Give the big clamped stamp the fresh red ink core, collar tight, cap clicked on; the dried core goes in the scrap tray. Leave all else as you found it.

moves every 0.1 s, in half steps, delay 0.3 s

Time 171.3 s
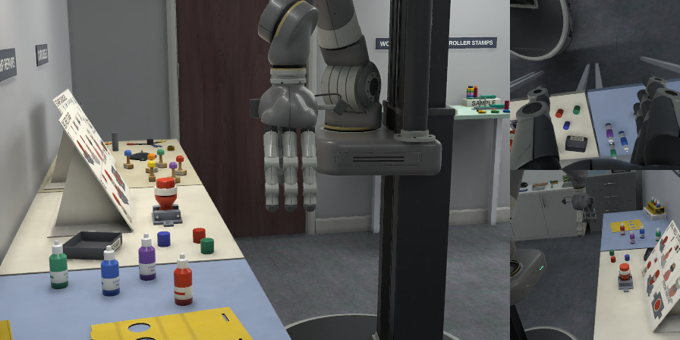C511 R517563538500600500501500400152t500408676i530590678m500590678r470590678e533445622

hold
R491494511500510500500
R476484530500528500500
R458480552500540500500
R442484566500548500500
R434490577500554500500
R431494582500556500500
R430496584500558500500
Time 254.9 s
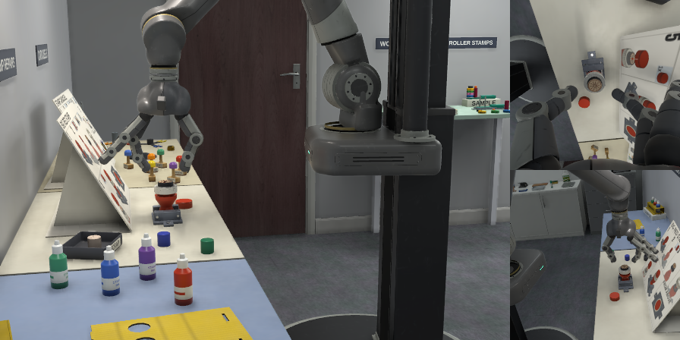C511 R453566612498600500401498488061t500457676i530625657m500541678r470625657e524440652

R500512500500400500500
R500516500500398500500
R499522502500398500500
R500526500500400500500e468514523
R498530499500400500500
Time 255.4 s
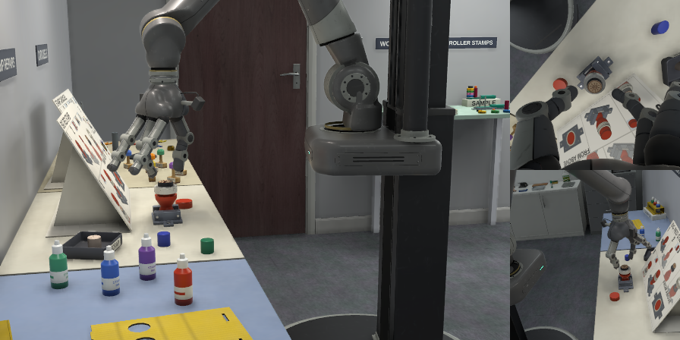C511 R453568612499600498452498412061t500457676i530625657m500541678r470625657e522440656

R500530500500398500500
R500526500500408500500
R500518500500426500500
R500510500500452500500
R500504500499480502500
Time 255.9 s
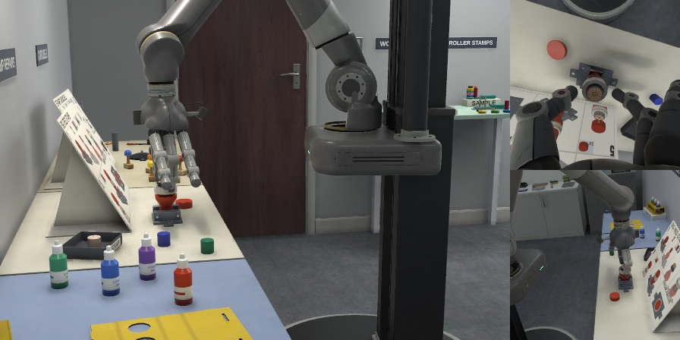C511 R453576612501600498546498411061t500457676i530625657m500541678r470625657e513444662

hold
hold
Rt500504500m500496500
R500500500500502500500t500512500m500488500
hold
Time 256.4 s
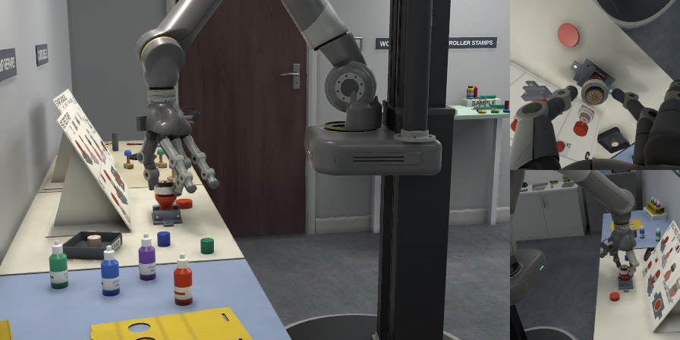C511 R453578612501600498571498429061t500457676i530625657m500541678r470625657e510446664

R500500500500502500500t500511500m500489500
Rt500507498i500499501m500488497r500498502
R500500500500502500500t500519494i500495504m500470489r500493506
Rt500530488i500492507m500455478
R500500500500502500500t500530488i500492507m500455478r500492506
Rt500532487i500492506m500453477r500492506
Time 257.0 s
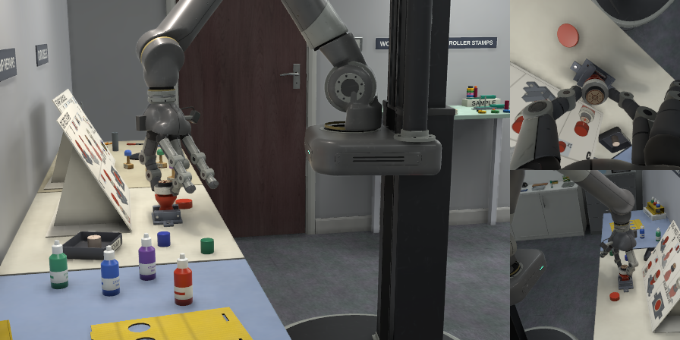C511 R453578612501600498570498428044t500465676i530625657m500532678r470624657e510446664

R500498500500502500500t500532488i500492506r500492506
Ri500492505r500492505
R500498500500502500500i500492505r500492505
Ri500493504r500492505
R500498500500502500500i500493504r500492505
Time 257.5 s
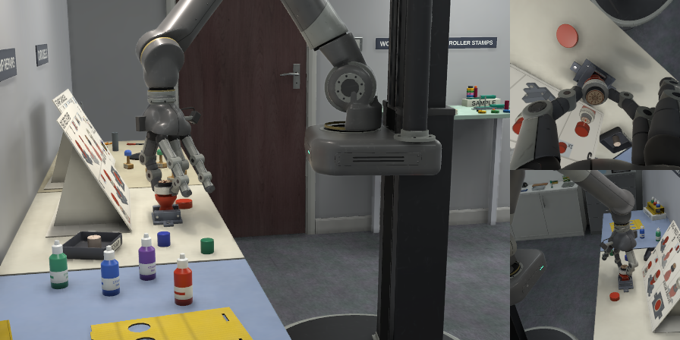C511 R453578612501600498568498427041t500467675i530613667m500531677r470613666e510446664

Ri500493504r500492505
R500498500500502500500
hold
hold
Ri500497500r500500499
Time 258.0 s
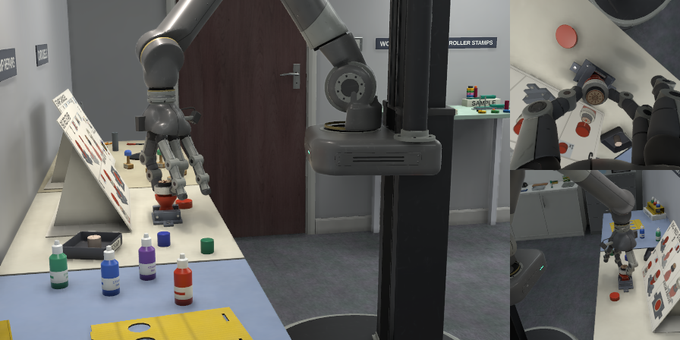C511 R453578612501600498567498426041t500467675i530602673m500531677r470601674e510446664

Ri500495502r500497501
Ri500494502r500496501
Ri500492503r500494502
Rr500494502
Ri500494502r500494501
Ri500494501r500494501
hold
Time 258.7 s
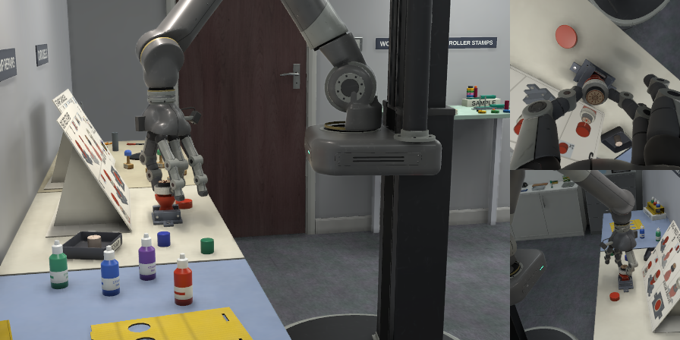C511 R453578612501600498567498426041t500467675i530591677m500531677r470593677e510446664

hold
R500498500500512500500
R500498500500526500500
R500498500500542500500
R500498500500560500500
R500498500500580500500
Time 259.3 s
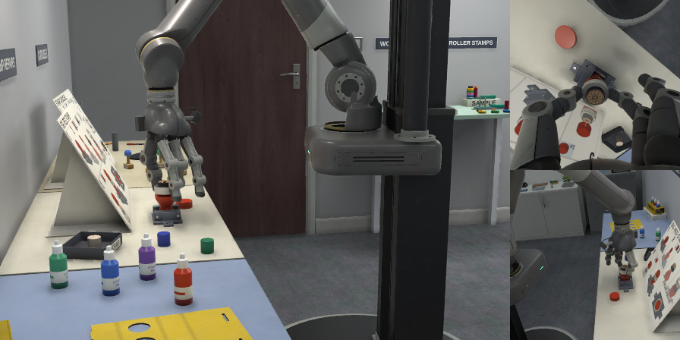C511 R453578612501600498564498423041t500467675i530584679m500531677r470586678e510446663

R500498500500596500500
R500498500500604500500
R500498500500604500500
R500498500500602500500
R500498500500600500500
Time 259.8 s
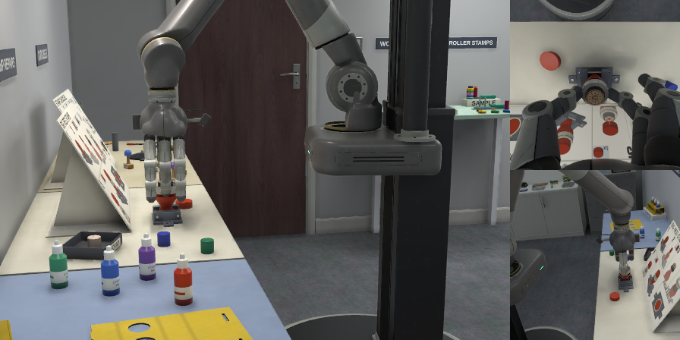C511 R453578612500600498514498401041t500467675i530584679m500531677r470586678e513444659

R500498500500600500500
R500498500500600500500
R500498500500600500500
R500498500500600500500
R500498500500600500500
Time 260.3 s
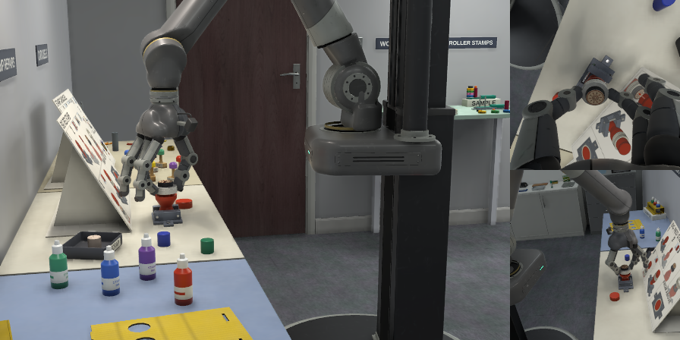C511 R453578612498600499419498441041t500467675i530584679m500531677r470586678e517443652

R500498500500604500500
R500498500500604500500
R500498500500604500500
R500498500500604500500
R500498500500604500500
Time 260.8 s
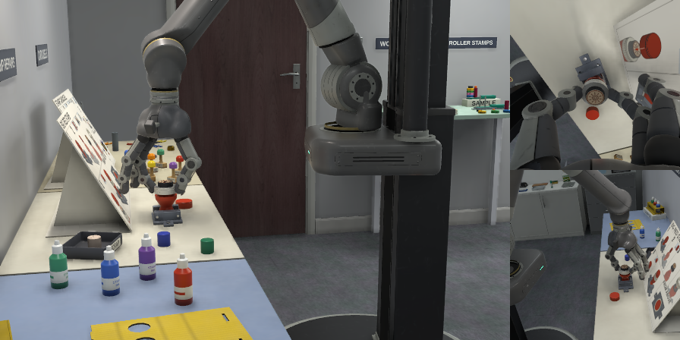C511 R453578612498600501406498534041t500467675i530584679m500531677r470586678e519443646

R500498500500604500500
R500498500500606500500
R500498500500606500500
R500498500500604500500
R500500500500604500500
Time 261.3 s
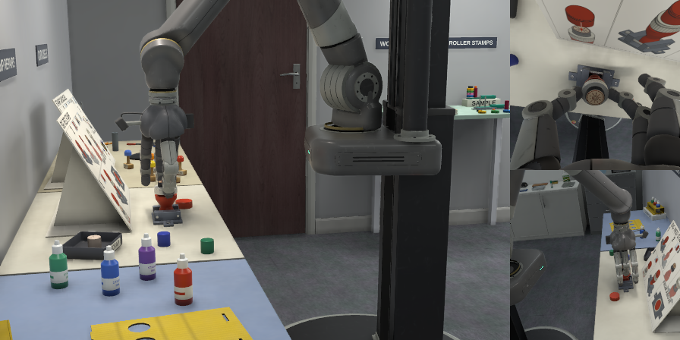C511 R453578612499600502469498595041t500467675i530584679m500531677r470586678e521443640

R500500500500604500500
R500498500500590500500e503500490
R500498500500572500500
R500498500500544500500
R500498500500516500500
